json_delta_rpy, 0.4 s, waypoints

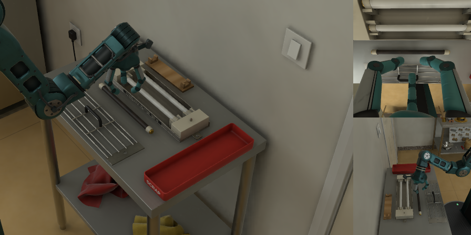R 478 -88 103, 1 0 -100, -74 -68 -1, 41, tips 0 -29 153, 25 14 153, -25 15 152. Base. Camera -585 -931 1228, 63 38 -68, 55 -83 4

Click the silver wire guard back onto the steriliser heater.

{"arm": {"position": {"x": -91.5, "y": 47.5, "z": -4.6}, "rotation": {"roll": -0.4, "pitch": 0.9, "yaw": -0.3}, "thumb": {"thumb_x": 0.0, "thumb_y": -1.0, "thumb_z": 0.0}, "index": {"index_x": 0.4, "index_y": 0.2, "index_z": -0.1}, "middle": {"middle_x": -0.2, "middle_y": 0.3, "middle_z": 0.4}}}
